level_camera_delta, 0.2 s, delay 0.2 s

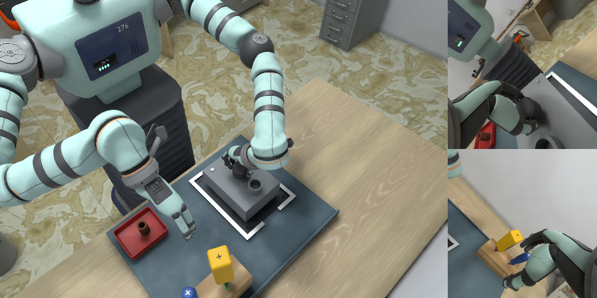R -122 588 289, 2 100 0, 66 -1 -75, 62, tips 12 2 105, 18 77 106, 3 77 105. L 4 747 508, 0 100 0, 76 0 -65, 40, tips 14 -13 104, 18 -66 106, 3 -66 105. Base. Camera 877, -4 79 61, 100 5 0

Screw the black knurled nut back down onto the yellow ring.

R501500501500500500499t500499500i500500499m500501499 L501501501501409499509t499505500i500495500m500495500 B500500500
